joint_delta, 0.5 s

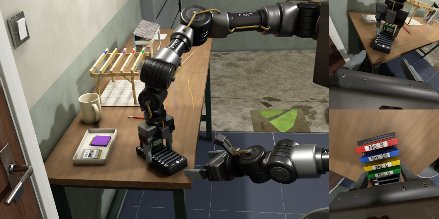R joints 97 32 -120 65 -69 16 31, 624 -376 25, 0 0 -100, -100 -7 0, 75. L joints 74 2 -99 69 -12 8 -106, 595 -206 62, 15 -90 -41, -99 -17 0, 99. Torso joints 669. Camera 1190 527 770, -49 -73 -48, -80 59 -8

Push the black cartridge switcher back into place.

R478518517397478516601490 L500499500499500501500500
